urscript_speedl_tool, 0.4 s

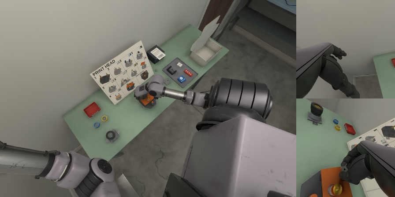R -51 831 339, -1 100 -1, -100 -1 -7, 13, tips 15 31 124, 21 58 126, 5 59 125, -12 43 56, -28 40 51. L -465 415 -7, 0 100 0, 92 0 -40, 96, tips 15 12 123, 26 -105 124, 5 -106 125, -16 -106 122, -40 -102 103. Base. Head -66 68. Camera 1764, 0 93 38, 100 0 0

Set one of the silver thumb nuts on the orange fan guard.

speedl(in_tool([-0.005, 0.002, 0.000, 0.00, -0.03, 2.11]), a=5) # right
rq_move(254) # right
set_thumb([0.000, 0.000, 0.000]) # right
set_index([0.000, 0.000, 0.000]) # right
set_middle([0.000, 0.000, 0.000]) # right
set_ring([0.000, 0.000, 0.000]) # right
set_little([0.000, 0.000, 0.000]) # right
speedl(in_tool([0.000, 0.000, 0.000, 0.00, 0.00, 0.00]), a=5) # left
rq_move(0) # left
set_thumb([0.000, 0.000, 0.000]) # left
set_index([0.000, 0.000, 0.000]) # left
set_middle([0.000, 0.000, 0.000]) # left
set_ring([0.000, 0.000, 0.000]) # left
set_little([0.000, 0.000, 0.000]) # left
set_base([0.000, 0.000, 0.000])
set_head([0.00, 0.00])
